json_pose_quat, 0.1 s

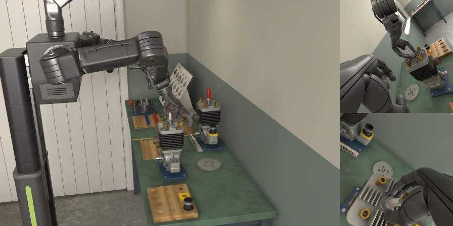R 483 3 248, -25 4 -97, 95 -17 -25, 26, tips 13 19 104, 20 58 105, 6 58 105, -8 34 49, -18 34 44. L 447 228 314, 12 -29 -95, -35 88 -31, 18, tips 14 -18 90, 14 -60 91, 5 -36 62, -8 -34 55, -18 -32 50. Base. Camera 230 -1392 776, 17 93 -34, 98 -18 -2
{"right": {"position": [0.483, 0.003, 0.248], "rotation": [0.095, -0.760, -0.638, 0.083], "gripper": 0.026, "thumb": [0.013, 0.019, 0.104], "index": [0.020, 0.058, 0.105], "middle": [0.006, 0.058, 0.105], "ring": [-0.008, 0.034, 0.049], "little": [-0.018, 0.034, 0.044]}, "left": {"position": [0.447, 0.228, 0.314], "rotation": [0.032, -0.186, 0.970, -0.154], "gripper": 0.018, "thumb": [0.014, -0.018, 0.090], "index": [0.014, -0.060, 0.091], "middle": [0.005, -0.036, 0.062], "ring": [-0.008, -0.034, 0.055], "little": [-0.018, -0.032, 0.050]}, "base": [0.000, 0.000, 0.000]}

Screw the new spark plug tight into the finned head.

{"right": {"rotation": [0.072, -0.547, -0.827, 0.106], "gripper": 0.029, "thumb": [0.013, 0.018, 0.104], "index": [0.020, 0.059, 0.105], "middle": [0.006, 0.059, 0.105], "ring": [-0.008, 0.033, 0.051], "little": [-0.017, 0.032, 0.047]}, "left": {"position": [0.447, 0.228, 0.313], "rotation": [0.031, -0.186, 0.970, -0.153], "middle": [0.005, -0.037, 0.062], "little": [-0.017, -0.033, 0.050]}}
